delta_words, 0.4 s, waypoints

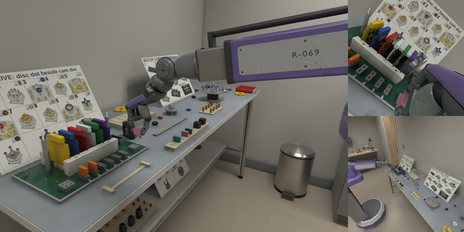R -109 290 724, 0 100 0, -86 1 51, 6, tips 15 28 122, 16 66 123, 7 32 71, -8 28 65, -17 31 56. Base. Camera 394, 1 32 95, 100 -2 0

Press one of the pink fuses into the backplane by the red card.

R left 85 down 4 near 63 tipaway 0 close 6t502517494i502482496m500500500r500500499l500500500 B500500500
